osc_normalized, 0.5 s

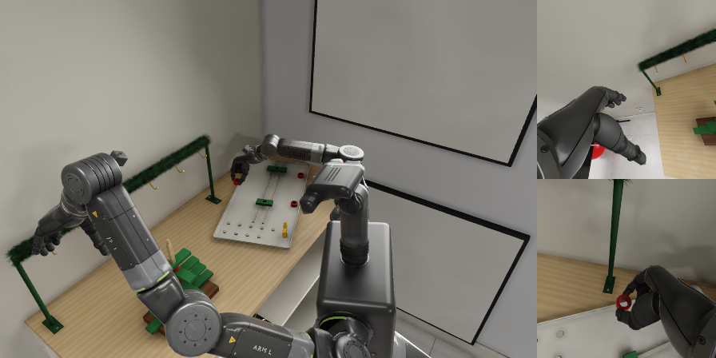R 505 -560 122, 25 34 -91, 82 -58 1, 14, tips 15 26 124, 15 65 125, 7 44 63, -10 42 56, -22 42 51. L 594 202 479, 0 0 -100, -100 0 0, 96, tips 15 12 123, 21 -106 124, 4 -106 125, -13 -107 122, -28 -104 102. Base. Camera 90 654 1031, 18 -79 -58, -98 -21 -2

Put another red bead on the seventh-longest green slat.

[0.038, 0.682, 0.292, 0.003, 0.004, 0.201, 1.00, 0.000, 0.000, 0.000, 0.000, 0.000, 0.000, 0.000, 0.000, 0.000, 0.000, 0.000, 0.000, 0.000, 0.000, 0.000, 0.000, 0.000, 0.000, 0.000, 0.000, 0.000, -1.00, 0.000, 0.000, 0.000, 0.000, 0.000, 0.000, 0.000, 0.000, 0.000, 0.000, 0.000, 0.000, 0.000, 0.000, 0.000, 0.000, 0.000, 0.000]
